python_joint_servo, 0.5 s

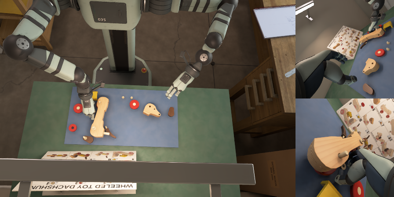R joints 103 19 44 113 39 40 -13, 474 -94 4, 1 -1 -100, 99 13 0, 17, tips 14 19 90, 14 60 91, 5 37 62, -9 34 55. L joints 110 99 72 129 37 -8 -97, 419 287 184, 25 -23 -94, -72 60 -34, 52, tips 13 -7 105, 20 -71 106, 5 -71 105, -8 -34 55. Torso joints 792. Base. Camera 755 123 1065, -32 6 -95, -1 100 6
right.servo_j([1.791, 0.327, 0.761, 1.967, 0.680, 0.705, -0.227])
right.gripper.move(0.017)
right.move_thumb(0.014, 0.019, 0.090)
right.move_index(0.014, 0.060, 0.091)
right.move_middle(0.005, 0.037, 0.062)
right.move_ring(-0.009, 0.034, 0.055)
left.servo_j([1.918, 1.735, 1.249, 2.244, 0.645, -0.143, -1.686])
left.gripper.move(0.052)
left.move_thumb(0.013, -0.007, 0.105)
left.move_index(0.020, -0.071, 0.106)
left.move_middle(0.005, -0.071, 0.105)
left.move_ring(-0.008, -0.034, 0.055)
torso.move(0.792)
base.move(0.000, 0.000, 0.000)

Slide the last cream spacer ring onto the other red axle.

right.servo_j([1.791, 0.329, 0.760, 1.969, 0.678, 0.706, -0.229])
right.gripper.move(0.007)
right.move_thumb(0.014, 0.024, 0.090)
right.move_index(0.014, 0.050, 0.091)
left.move_index(0.020, -0.072, 0.105)
left.move_middle(0.006, -0.072, 0.105)
